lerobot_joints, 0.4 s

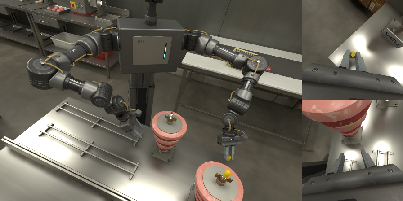R joints 91 41 -110 120 -37 -9 -92, 473 -110 148, 15 55 -82, 96 -27 0, 50. L joints 88 44 -119 94 -33 -29 -50, 646 339 74, 58 -1 -81, -2 -100 0, 18. Torso joints 855. Base. Camera 1002 -220 841, -72 21 -66, 20 98 9
{"right_j1.pos": 90.9, "right_j2.pos": 40.6, "right_j3.pos": -110.2, "right_j4.pos": 120.2, "right_j5.pos": -37.0, "right_j6.pos": -9.4, "right_j7.pos": -92.1, "right_grip.pos": 46, "left_j1.pos": 87.7, "left_j2.pos": 44.4, "left_j3.pos": -119.3, "left_j4.pos": 94.3, "left_j5.pos": -33.0, "left_j6.pos": -29.1, "left_j7.pos": -49.8, "left_grip.pos": 16, "t1.pos": 855.4, "forward.pos": 0.0, "left.pos": 0.0, "turn_left.pos": 0.0}

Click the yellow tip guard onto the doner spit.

{"right_j1.pos": 91.4, "right_j2.pos": 40.7, "right_j3.pos": -110.1, "right_j4.pos": 120.5, "right_j5.pos": -37.3, "right_j6.pos": -9.2, "right_j7.pos": -91.7, "right_grip.pos": 46, "left_j1.pos": 97.2, "left_j2.pos": 44.4, "left_j3.pos": -117.5, "left_j4.pos": 109.3, "left_j5.pos": -42.0, "left_j6.pos": -28.2, "left_j7.pos": -47.6, "left_grip.pos": 0, "t1.pos": 852.2, "forward.pos": 0.0, "left.pos": 0.0, "turn_left.pos": 0.0}
